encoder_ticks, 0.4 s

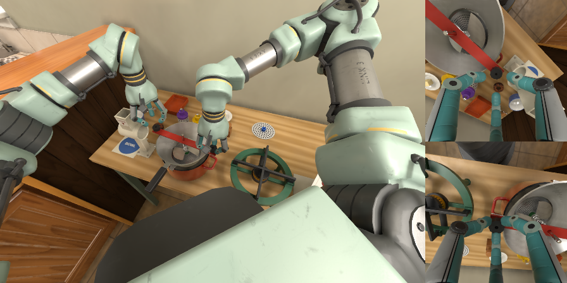R joints 112 38 -115 131 -108 84 -140, 371 -157 180, 0 0 -100, 91 41 0, 21, tips 0 -18 147, 16 9 146, -17 10 146. L joints 89 8 -76 73 -142 128 135, 557 4 218, 0 0 -100, -44 90 0, 43, tips 0 30 146, 25 -15 146, -26 -15 147. Torso joints 417. Base. Head -24 52. Camera 96 -32 605, 56 -25 -79, -41 -91 0
3327,2479,741,3540,824,2999,455,21,0,-18,147,16,9,146,-17,10,146,3058,2136,1178,2877,437,3508,3581,43,0,30,146,25,-15,146,-26,-15,147,417,0,0,2048,1775,2639

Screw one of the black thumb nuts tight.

3321,2478,738,3542,816,2995,460,6,-1,-8,143,3,2,140,-3,2,139,3058,2136,1178,2877,437,3508,3581,43,0,30,146,26,-15,146,-26,-15,147,417,0,0,2048,1775,2639
